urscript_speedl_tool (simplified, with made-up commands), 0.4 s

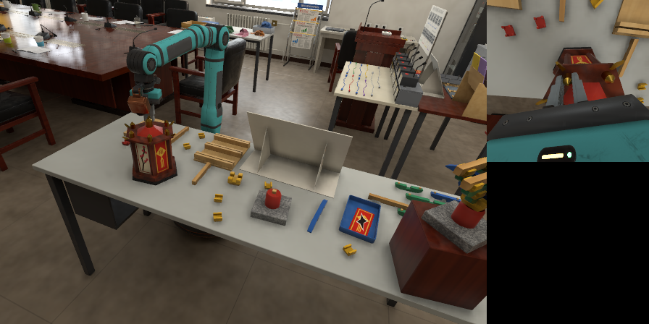R -351 524 1065, 0 100 0, 100 0 -5, 17. Camera 1518, 4 56 83, 100 -7 0

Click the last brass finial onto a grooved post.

speedl(in_tool([0.002, 0.002, 0.026, 0.00, 0.00, 0.00]), a=5)
rq_move(255)
